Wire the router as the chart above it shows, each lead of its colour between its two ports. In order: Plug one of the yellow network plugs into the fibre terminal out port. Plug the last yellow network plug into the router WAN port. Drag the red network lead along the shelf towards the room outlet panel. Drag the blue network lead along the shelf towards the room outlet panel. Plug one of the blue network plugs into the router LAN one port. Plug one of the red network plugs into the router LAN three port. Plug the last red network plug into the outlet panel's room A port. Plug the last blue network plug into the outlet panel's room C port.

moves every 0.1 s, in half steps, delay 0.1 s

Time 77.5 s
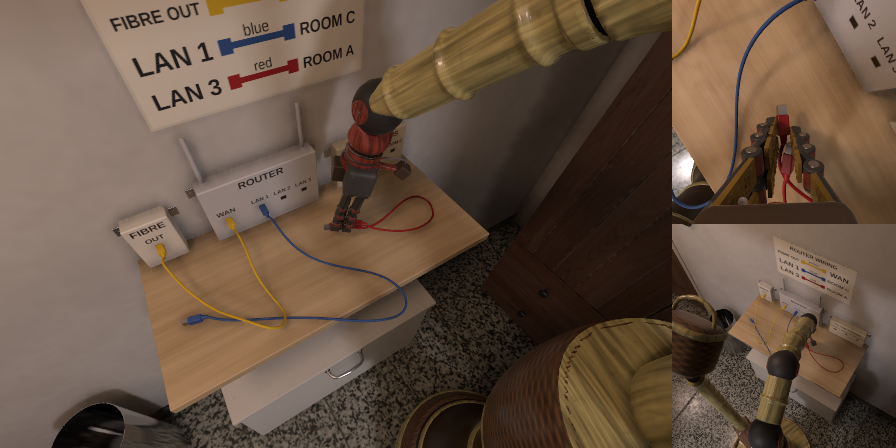C550 R503635368480598504504497600015e578505307

R489484502514534498500
R486486502515534496500
R486490502515534496500
R485492504514534498500
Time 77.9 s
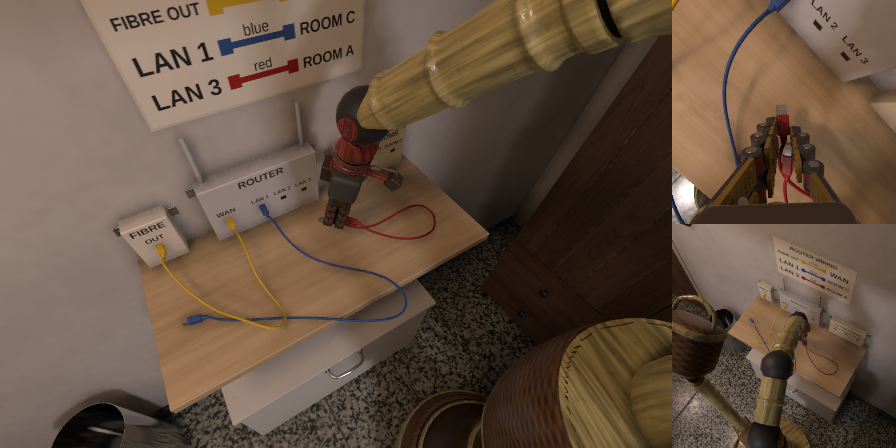C550 R500633369486597519529486595015e576504303

R487494505514534498500
R487494505515534496500
R487496505515536496500
R485496507516536499500
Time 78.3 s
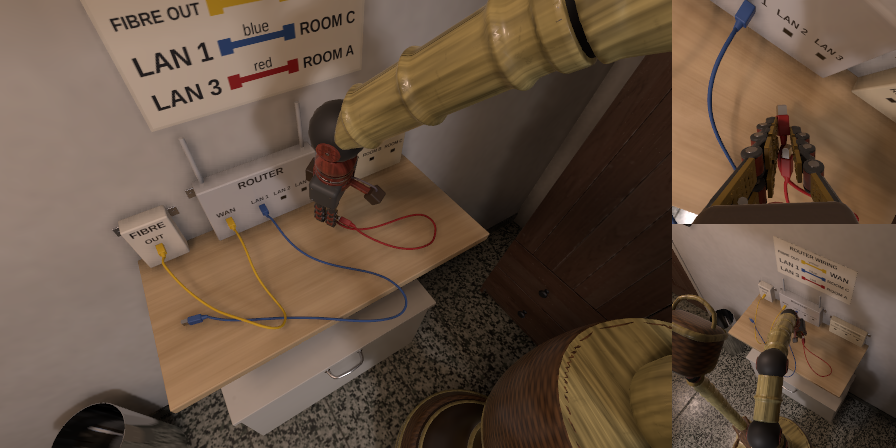C550 R497633370495595532551475582015e571506301

R487498508516534499500
R489502509517534497500
R487504508515534496500
R489506509514534498500
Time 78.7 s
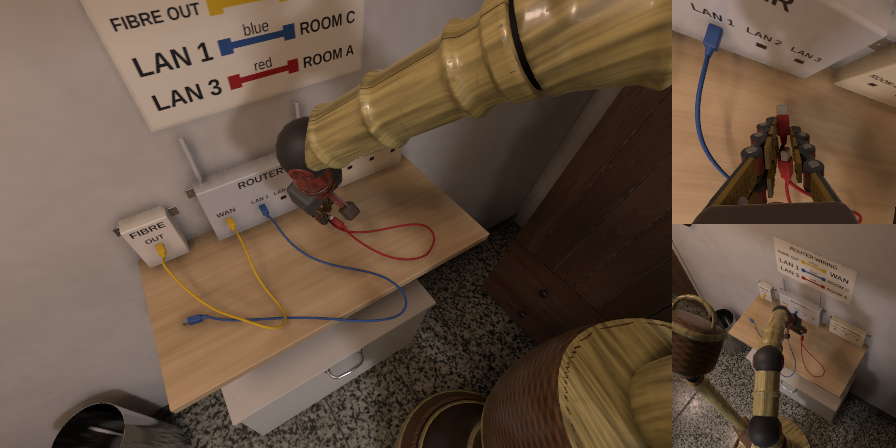C550 R493633373507591542569465563015e564512300

R489508509514534498500
R493508507514528498500
R495504504511522498500
R499500502506512499500
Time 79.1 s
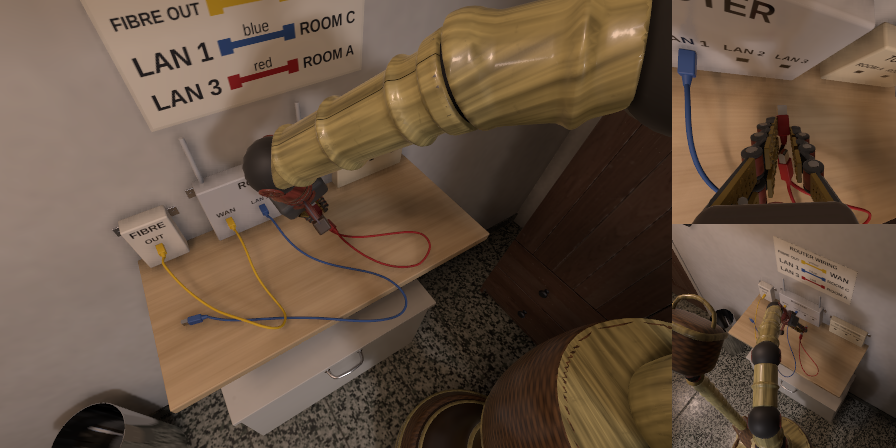C550 R491636375518586547580459544015e556519301

R503496500502504501500
hold
hold
hold
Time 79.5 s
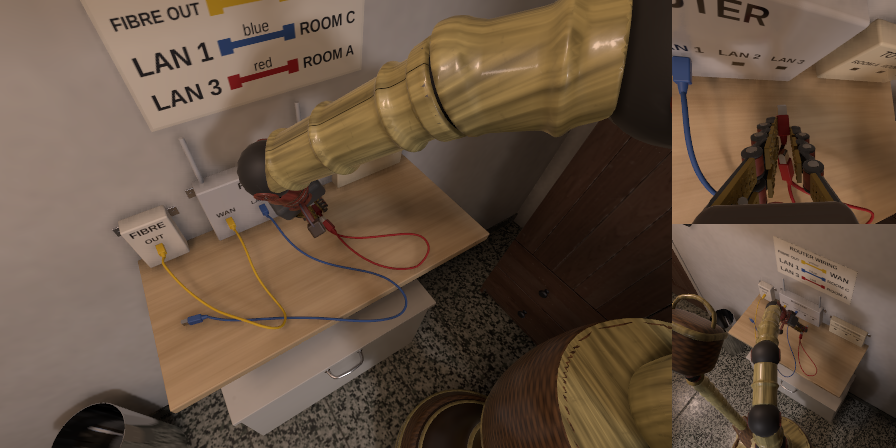C550 R491636375519586548581459542015e556519301

hold
R489496534491500513500
R479494564484502526500
R484492557488502521500
